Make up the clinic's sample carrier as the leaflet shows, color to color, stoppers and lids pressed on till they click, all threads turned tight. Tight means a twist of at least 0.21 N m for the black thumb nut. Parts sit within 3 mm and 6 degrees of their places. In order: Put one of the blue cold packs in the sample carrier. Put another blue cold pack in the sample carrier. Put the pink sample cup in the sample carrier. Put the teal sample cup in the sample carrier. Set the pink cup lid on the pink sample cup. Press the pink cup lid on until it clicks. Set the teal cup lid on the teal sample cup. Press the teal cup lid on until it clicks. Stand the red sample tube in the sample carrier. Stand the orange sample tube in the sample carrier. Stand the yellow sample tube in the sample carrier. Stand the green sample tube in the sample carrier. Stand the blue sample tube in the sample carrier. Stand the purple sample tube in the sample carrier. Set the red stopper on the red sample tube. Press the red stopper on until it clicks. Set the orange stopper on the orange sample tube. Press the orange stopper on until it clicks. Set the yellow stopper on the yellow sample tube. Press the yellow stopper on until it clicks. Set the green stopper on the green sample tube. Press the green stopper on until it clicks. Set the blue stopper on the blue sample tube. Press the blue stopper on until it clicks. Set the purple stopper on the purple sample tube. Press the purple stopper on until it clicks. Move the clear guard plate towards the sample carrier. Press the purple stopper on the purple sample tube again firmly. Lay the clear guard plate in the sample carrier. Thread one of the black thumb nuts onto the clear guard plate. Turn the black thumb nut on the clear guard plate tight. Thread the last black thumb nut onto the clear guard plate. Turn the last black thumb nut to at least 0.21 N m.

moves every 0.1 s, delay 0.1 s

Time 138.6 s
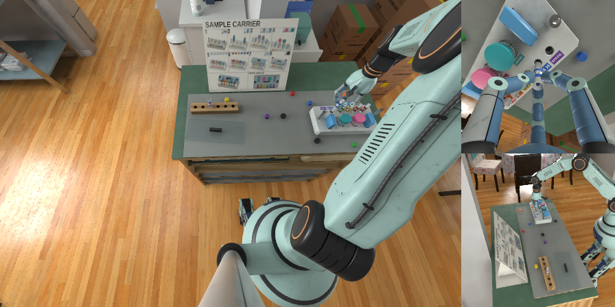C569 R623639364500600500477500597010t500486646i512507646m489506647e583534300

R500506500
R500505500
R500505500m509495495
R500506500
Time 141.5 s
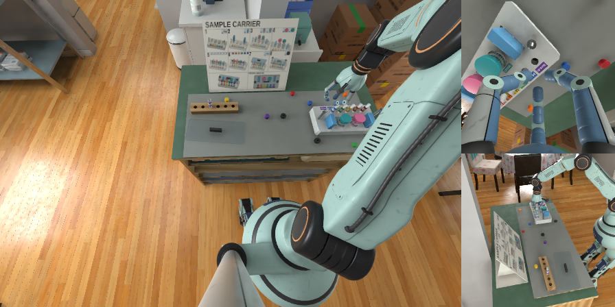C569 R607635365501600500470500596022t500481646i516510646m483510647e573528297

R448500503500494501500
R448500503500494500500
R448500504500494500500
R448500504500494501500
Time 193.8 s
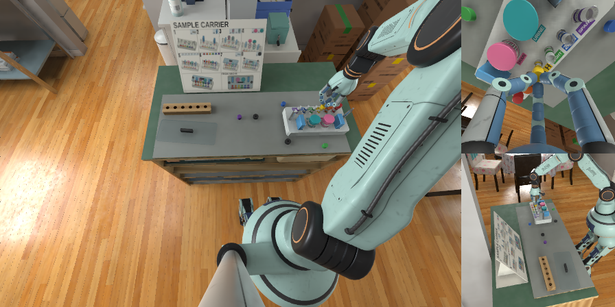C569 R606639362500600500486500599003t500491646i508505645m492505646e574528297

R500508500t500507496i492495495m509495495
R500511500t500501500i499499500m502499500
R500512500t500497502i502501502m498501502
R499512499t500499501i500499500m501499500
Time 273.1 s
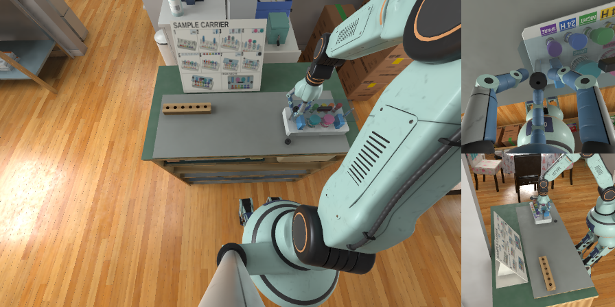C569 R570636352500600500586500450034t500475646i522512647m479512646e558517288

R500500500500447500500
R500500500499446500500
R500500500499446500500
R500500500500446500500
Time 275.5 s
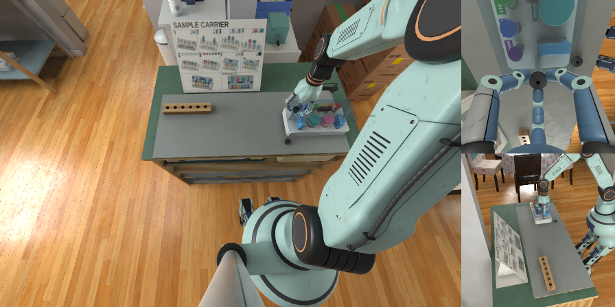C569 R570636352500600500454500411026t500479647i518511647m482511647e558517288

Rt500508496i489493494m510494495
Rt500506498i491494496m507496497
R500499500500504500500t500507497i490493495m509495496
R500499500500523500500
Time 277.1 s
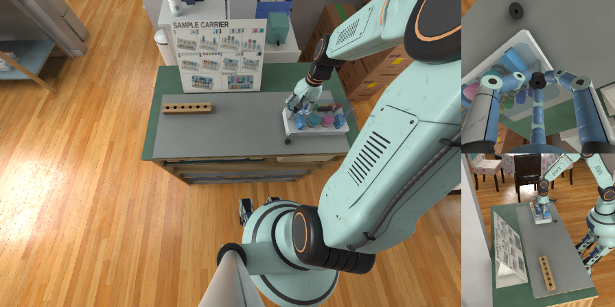C569 R570637352500600500471500596022t500480646i516510646m483509645e558517288

R500499499501554500500
R500499499501553500500
R500499499500553500500
R499499500500554500500
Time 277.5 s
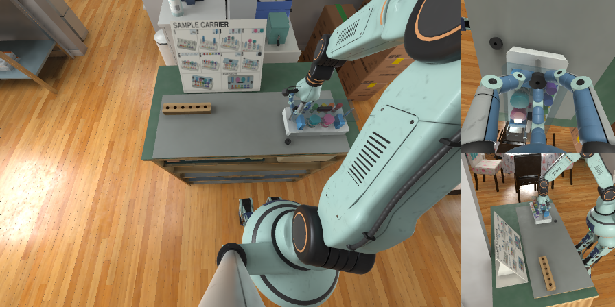C569 R570637352500600500551500586022t500480646i516510646m483509645e558517288

R499499500500554500500
R499499499500553500500
R499499500501554500500i487490493m513493494
R499499500501553500500
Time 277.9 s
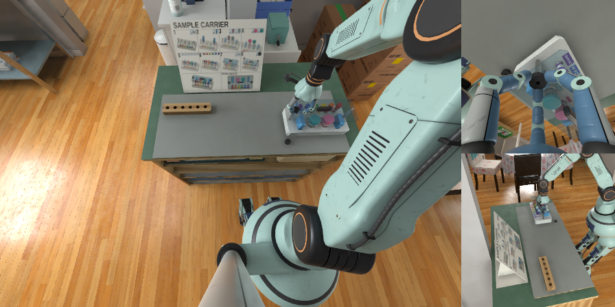C569 R570637352500600500598500522022t500481646i516510646m483509645e558517288

R499499500500554500500
R499500500500554500500
R499500500500554499500
R500499500500553499500
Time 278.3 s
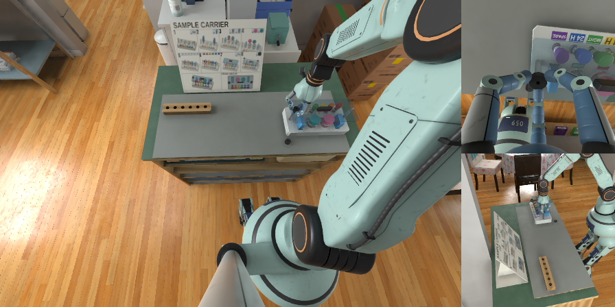C569 R570637352500600499583500444022t500481646i517510646m484510646e558517288

R500499500501554500500t500507497i489493494m509494495
R500500500501554500500t500503499i496498498m503498498
R500500500500550500500t500499500i501501500m499501500
R499499501500530500500t500497500i503502500m497502500
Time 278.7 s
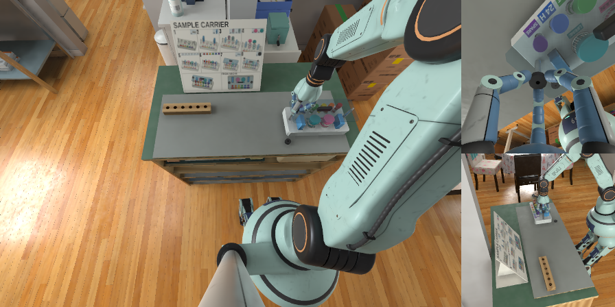C569 R570637352500600500517500401024t500479646i518510647m483511646e558517288

R500500501500510500500t500497500i503502500m497502500
R500500500
Ri502501500
R500500500500496500500t500499500m498500501
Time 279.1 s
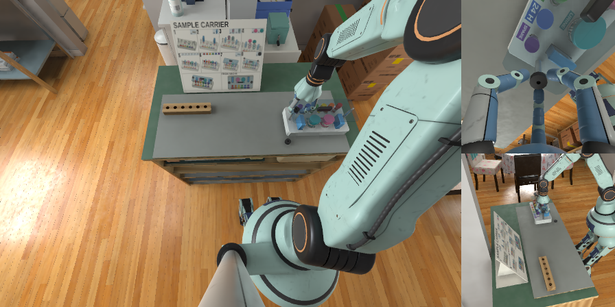C569 R570636352499600500508500400031t500476646i521512647m481512646e558517288

R500500500500477500500t500499500m498500501
R500500500500457500500t500499500
R500500500500449500500t500499500
R500500500500447500500m499500500
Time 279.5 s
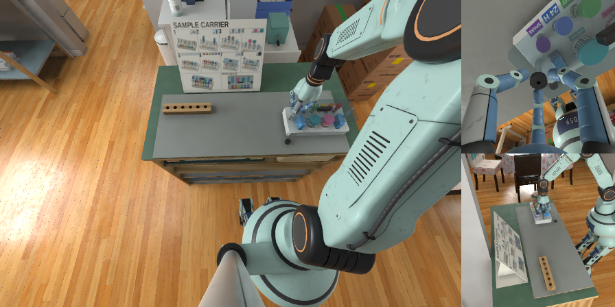C569 R570637352500600500558500419033t500475646i522513647m479512647e558517288

R500500500500446500500
R500500500499446500500
R500500500499447500500
R500500500500446500500
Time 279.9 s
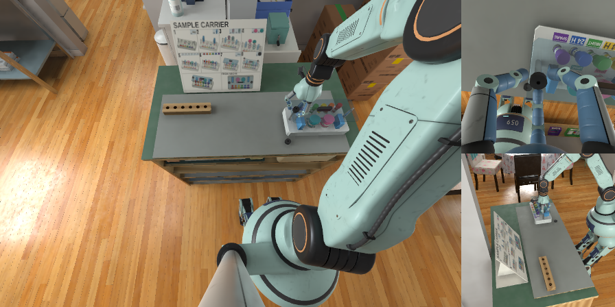C569 R570637352500600499599500487034t500475646i522513647m478512647e558517288

R500500500500447500500
R500500500499446500500
R500500500499446501500
R500500500500446501500
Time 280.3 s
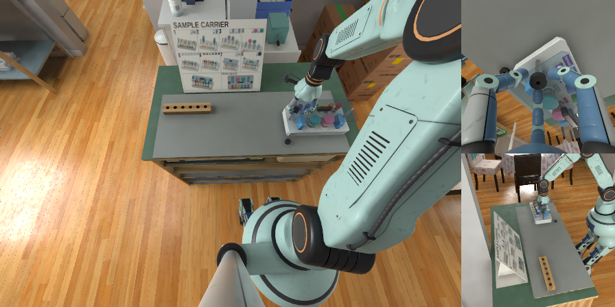C569 R570637352500600500577500563034t500475646i522513647m478512647e558517288

R500500500500446500500
R500500500500446500500
R500500500499447500500
R500500500499447500500
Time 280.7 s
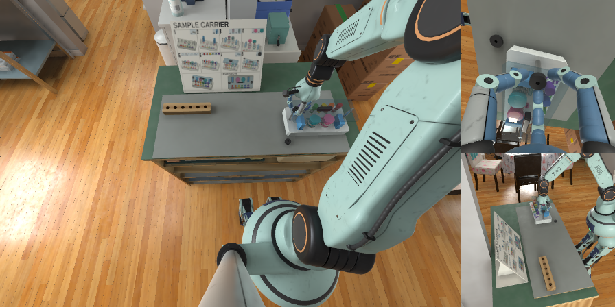C569 R570637352500600500507500600034t500475646i522513647m478512647e558517288

R500500500500446500500
R500500500500447500500
R500500500499446500500
R500500500499446500500
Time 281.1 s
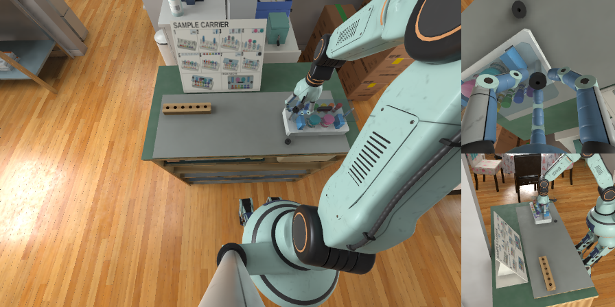C569 R570637352500600500431500573034t500475646i522513647m478512647e558517288

R500500500500447500500
R500500500500446500500
R500500500499446500500
R500500500499447500500
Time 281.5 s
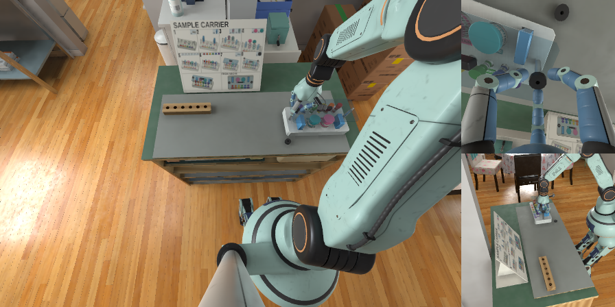C569 R570637352500600500400500499034t500475646i522513647m478512647e558517288

R500500500500447500500
R500500500500447501500t500504500i496497500m504498500
R500500500500447500500
R500500500500450500500t500504500i495497500m504498500
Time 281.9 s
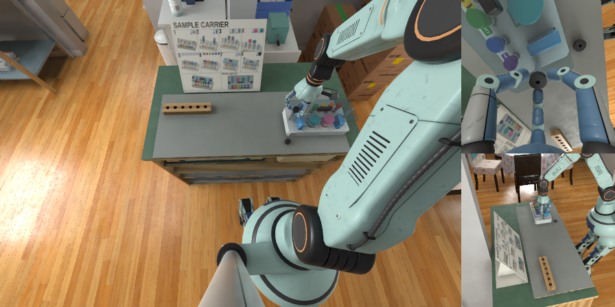C569 R570637352500600500432500427028t500478646i519511647m481511647e558517288

R500500500500469500500t500504501i496498500m504498500
R500500500500489500500t500502499i496498498m504498498
Rt500506497i491494495m508495496
R500500500t500507496i490492494m510494495
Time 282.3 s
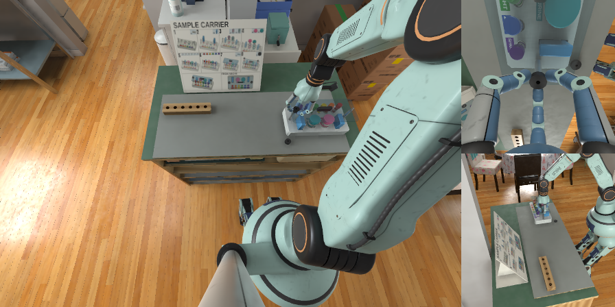C569 R570637352500600500455500411024t500479646i517511647m483510646e558517288

R500500500500504500500m509495496
R500499500500523500500m509496496
R500499500500543500500i491493495
R500499500500552500500t500507497i490494495m508494496
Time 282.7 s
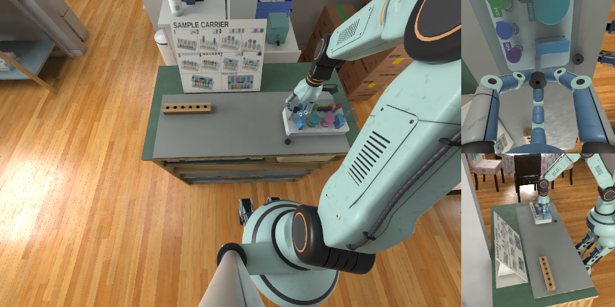C569 R570637352500600500427500431023t500480646i517509646m484510646e558517288

R500499500500554500500t500509496i488494494m509493495
R500499500500554500500t500510496i486493493m511492494
R500500500500553500500t500510495
R500499500500553499500
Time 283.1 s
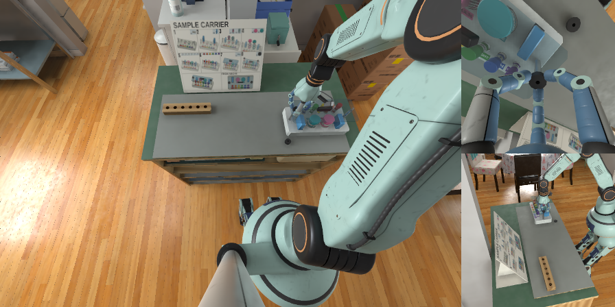C569 R570637352499600500400499506022t500480646i517509646m484510646e558517288

R500499499500554499500
R500499499501553500500
R500499499501553500500
R500499499500554500500
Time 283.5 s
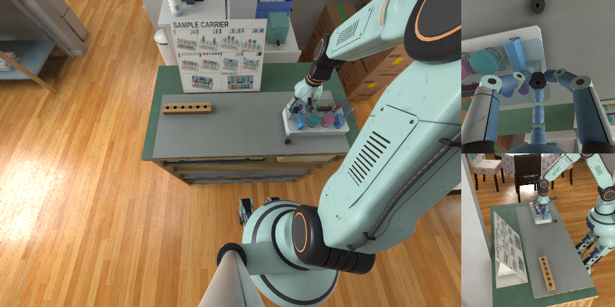C569 R570637352500600501436500577022t500480645i516509646m484510646e558517287

R500499500500553500500
R500499500500553500500t500510496i487492493m512491493
R499499499500554500500
R499499499501553500500
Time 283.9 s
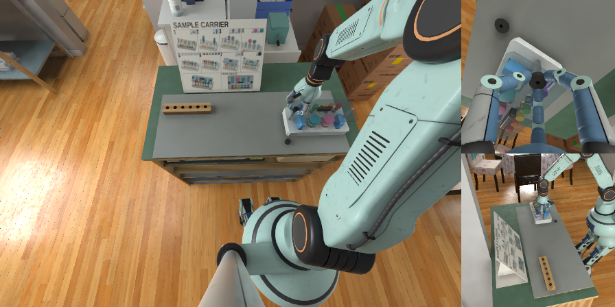C569 R570637352500600500513500599022t500480646i516509646m484509646e558517288

R499499499501553500500
R499499500500554500500
R499499500500553500500
R499499500500553500500
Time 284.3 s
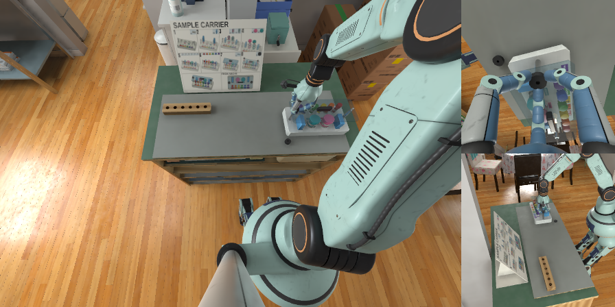C569 R570637352500600500581500559022t500480646i516509646m484509646e558517288

R499499500501554500500
R499499500501553500500
R499499500500554500500
R499499500500554500500
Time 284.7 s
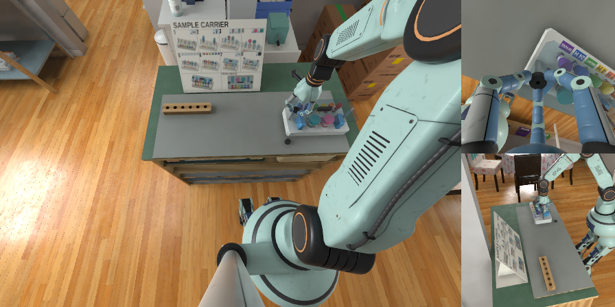C569 R570637352500600500598500480022t500481646i517509646m484509646e558518288

R499499500500553499500
R499499501501554499500
R499499501501553500500t500507497i490494495m508493495
R500499500501554500500t500502499i496498499m503497499
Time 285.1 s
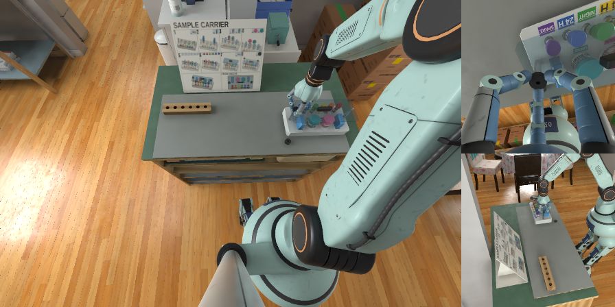C569 R570637352500600500553500415022t500480646i517509646m484510646e558517288

R500499501500549500500t500499500i501500500m499500500
R500499501500531500500t500497500i503502500m497502500
R500500500500511500500t500496500
Rt500497500
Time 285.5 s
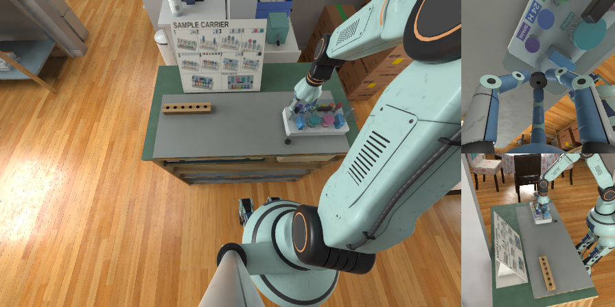C569 R570637352500600500507500400028t500477646i519511646m482511646e558517288

Rt500499500i502501500m497501500
R500500500500496500500t500499500i502501500
R500500500500477500500i502501500
R500500500500457500500i501501500
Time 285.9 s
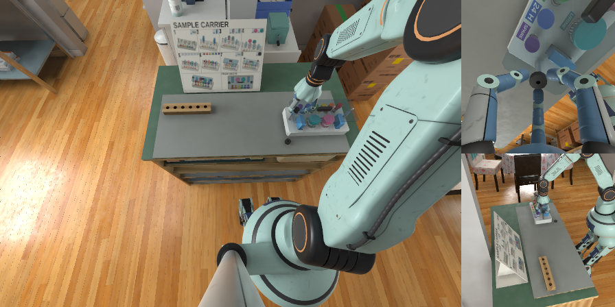C569 R570637352500600500522500402032t500476646i521512646m479512646e558517288

R500500500500447500500m499501500
R500500500500446500500t500499500
R500500500499446500500t500499500
R500500500499447500500t500499500
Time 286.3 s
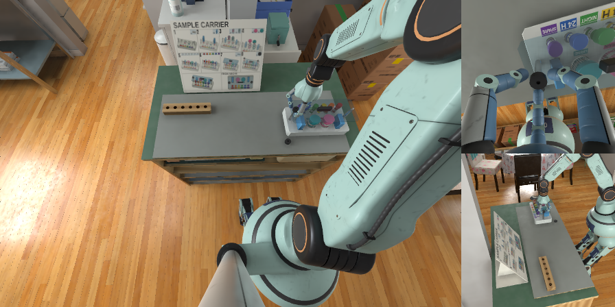C569 R570637352500600500586500448034t500475646i522512646m478513646e558517288

R500500500500446500500t500500501
R500500500500447501500
R500500500499447501500
R500500500500446500500
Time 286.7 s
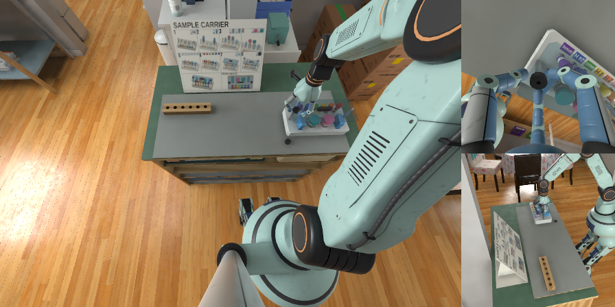C569 R570637352500600500596500528034t500475647i522512646m478513646e558517288

R500500500500447500500
R500500500499446500500
R500500500499447500500
R500500500500447500500
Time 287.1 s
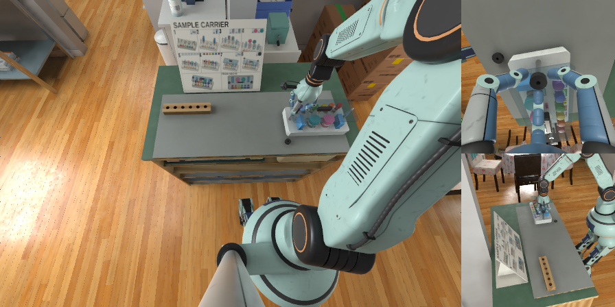C569 R570637352501600500545500589034t500475647i522512646m478513646e558517288

R500500500500447501500
R500500500499447500500
R500500500500446500500
R500500500500446500500
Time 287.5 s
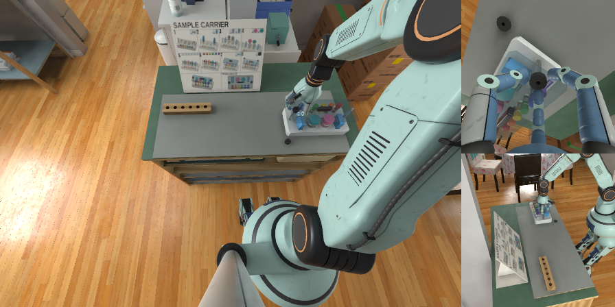C569 R570637352500600500466500594034t500475647i522512646m478513646e558517288

R500500500500446500500
R500500500499447500500
R500500500499447500500
R500500500500446500500
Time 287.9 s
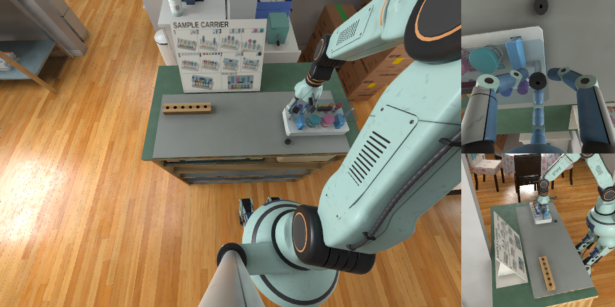C569 R570637352500600500408500539034t500475647i522512646m478513646e558517288

R500500500500446500500
R500500500499447500500
R500500500499447500500
R500500500500447500500t500505500i496498500m503498500
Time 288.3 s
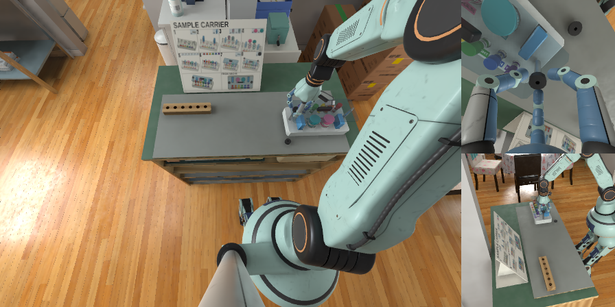C569 R570637352500600500408500460034t500475647i522512646m478513646e558517288

R500500500500446500500
R500500500500450500500t500506500i496498500
R500500500500469500500t500504500i496498500m503498501
Rt500500499m503498500
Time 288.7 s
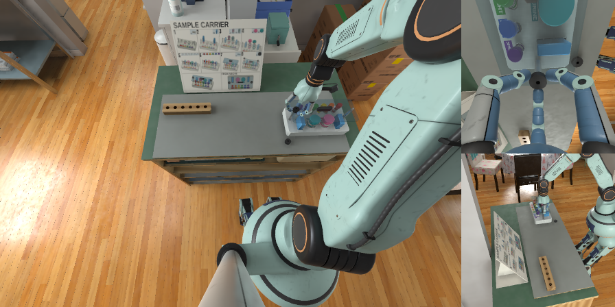C569 R570637352500600500454500411026t500480647i518511647m481511646e558517288

Rt500502499i499499500m500499500
Rt500507497i494496497m505497497
R500500500500504500500t500512495i489493493m510494494
R500500500500523500500t500514494i485491492m513493493
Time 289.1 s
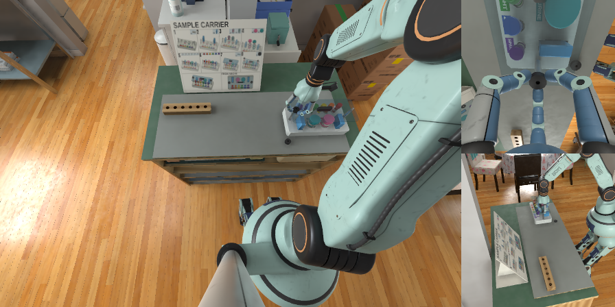C569 R570637352500600500453500412023t500481647i517510646m483510646e558517288

R500499500500543500500t500511495i488493494m510494495
R499499500500551500500t500509496i490494495m508495496
R499499500501553500500t500511495i489493494m509494495
R500499500501553500500t500512495i487492493m511493495
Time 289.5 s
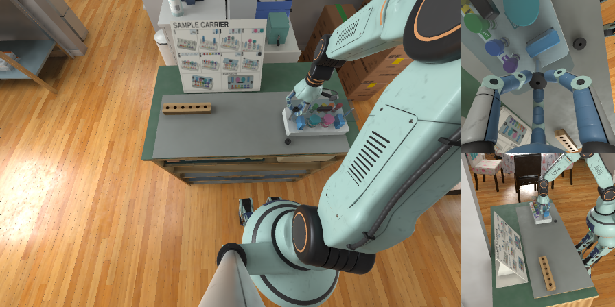C569 R570637352500600500406500465022t500481646i517509646m484510645e558517288

R500499500500553500500i486492493m511492494
R499499500500553500500
R499499500500554500500
R500499500501554500500
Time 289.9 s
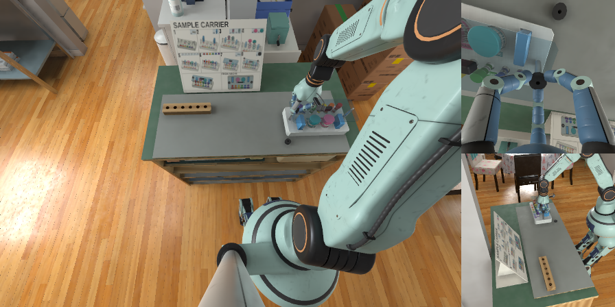C569 R570637352500600500410500544022t500481646i516509646m483510646e558517288

R500499500501554500500
R500499500500554500500
R500499500500553500500
R500499500501553500500
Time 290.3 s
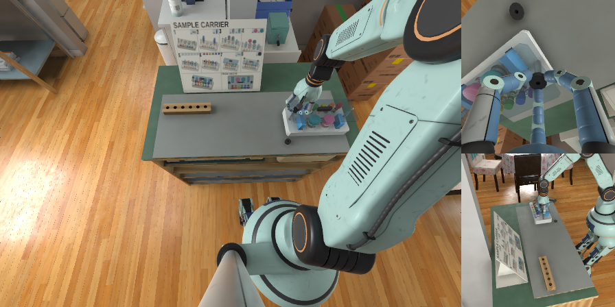C569 R570637352500600500471500596022t500481646i516510646m483510646e558517288

R500499500501554500500
R500499500500554500500
R500499500500553500500
R500499500500553500500
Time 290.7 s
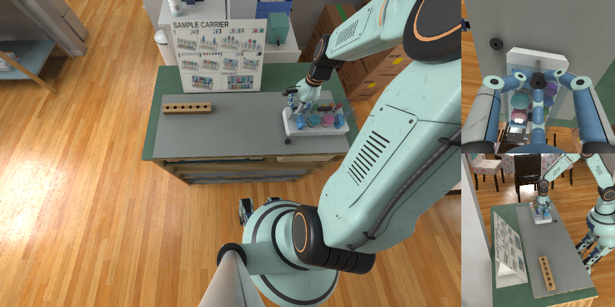C569 R570637352500600500550500586022t500481646i516510646m483510646e558517288

R500499500501554500500
R500499500501553500500
R500499500500553500500
R500499500500553500500i487491492
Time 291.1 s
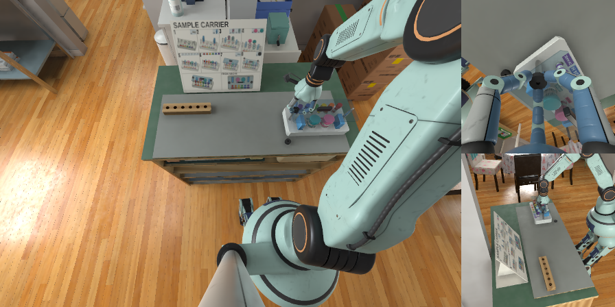C569 R570637352500600500598500522022t500481646i516510646m483510646e558518288

R500499500500554499500
R500499500500554499500
R500499500500553500500
R500499500501553500500
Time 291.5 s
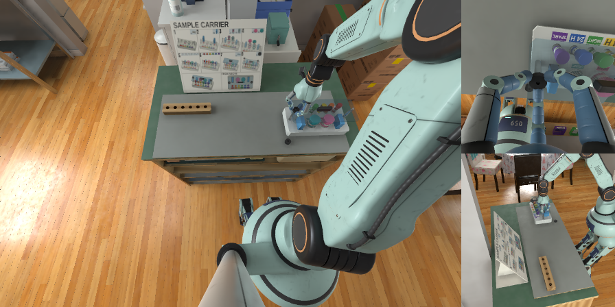C569 R570637352500600499583500444022t500481646i516510646m483510646e558518288

R499499500501554499500t500509496i490493495m508494496
R499499500500553499500t500503499i497498499m503498499
R500499500500550500500t500499500i501500500m499500500
R500499500500531500500t500497500i502501500m497501500
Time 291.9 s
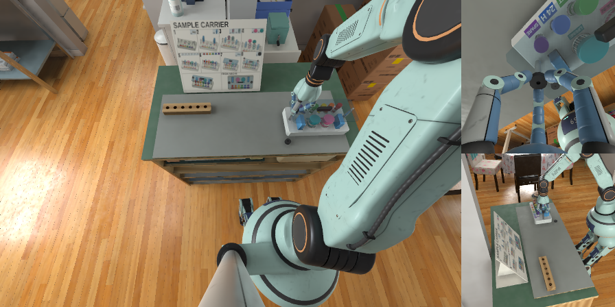C569 R570637352500600500518500402024t500480647i518510647m483511646e558518288

R500499499500511500500t500495500i503502500m496502500
hold
R500500500t500498500m499500500
R500500500500496500500t500498500i501501500m499500500
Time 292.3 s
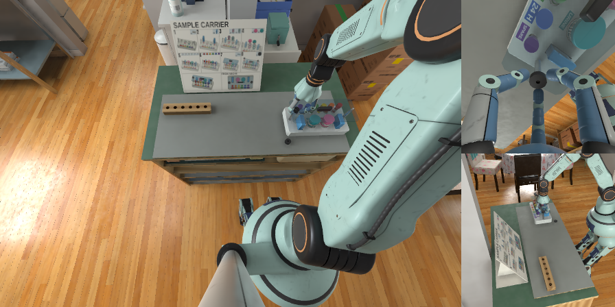C569 R570637352500600500508500400032t500476647i520512647m479512646e558517288

R500500500500477500500i501501500
R500500500500458500500i501501500
R500500500500450500500m499501501
R500500500499448500500i501500500
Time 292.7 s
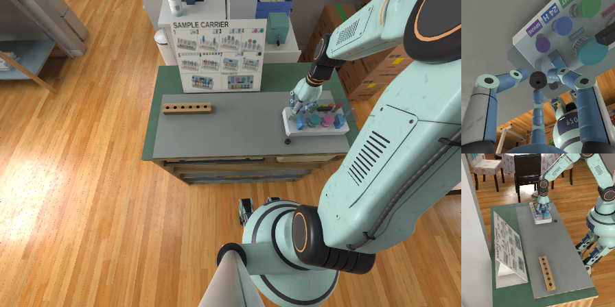C569 R570637352500600500558500418034t500475647i521513647m479512646e558517288

R500500500499449500500
R500500500500448500500
R500500500500449501500
R500500500499449501500
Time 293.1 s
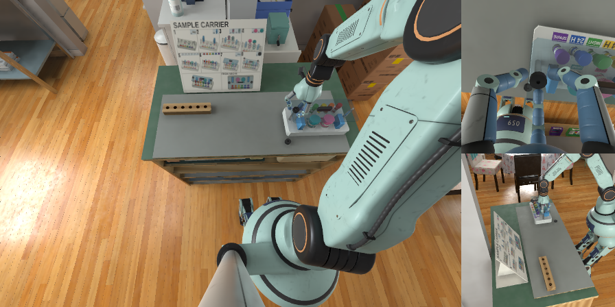C569 R570637352500600500599500484035t500475647i522513647m478513647e558517288

R500500500500448500500
R500500500500448500500
R500500500500449500500
R500500500500448500500
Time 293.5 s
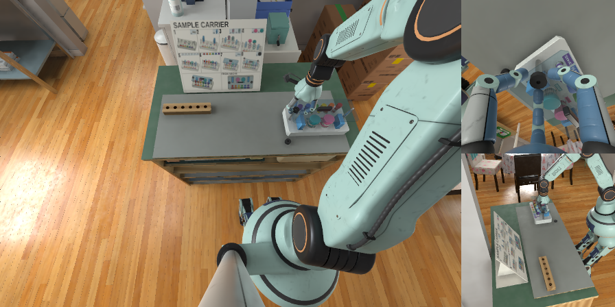C569 R570637352500600500581500559035t500475647i522513647m478513647e558517288

R500500500499448500500
R500500500499448500500
R500500500500448500500
R500500500500448500500
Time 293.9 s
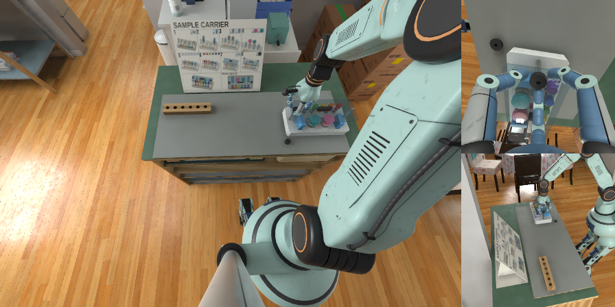C569 R570637352500600501514499599035t500475647i522513647m478513647e558517287

R500500500499448500500
R500500500499448500500
R500500500500448500500
R500500500500449500500
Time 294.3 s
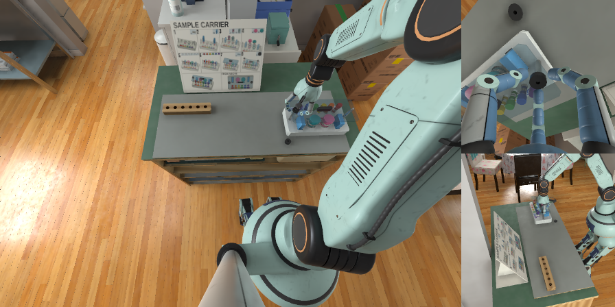C569 R570637352500600501439500579035t500475647i522513647m478513647e558517287

R500500500499449500500
R500501500499448500500
R500501500500448500500
R500500500500448500500
